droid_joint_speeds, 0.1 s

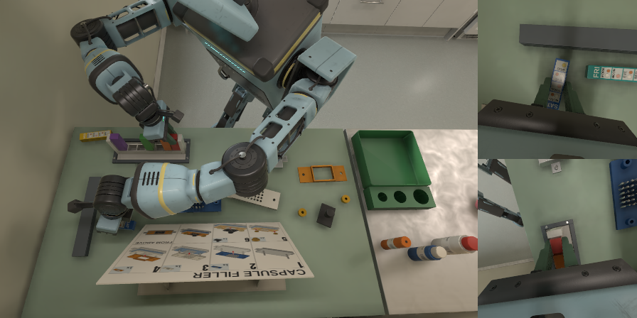R joints 112 18 -78 103 -81 92 -49, 413 10 101, -19 19 -96, 71 70 0, 19. L joints 123 11 -108 58 -85 60 -6, 704 74 40, 33 -13 -93, -77 -61 -18, 26. Torso joints 395. Base. Camera 576 396 799, -33 -24 -91, -68 73 6

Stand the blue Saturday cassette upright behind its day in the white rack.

[0.00, -0.01, 0.00, 0.00, 0.00, 0.00, 0.00, 0.87, 0.04, -0.23, 0.22, -0.67, 0.21, 0.27, -0.95, 0.81, 0.000, 0.000, 0.000, 0.00]
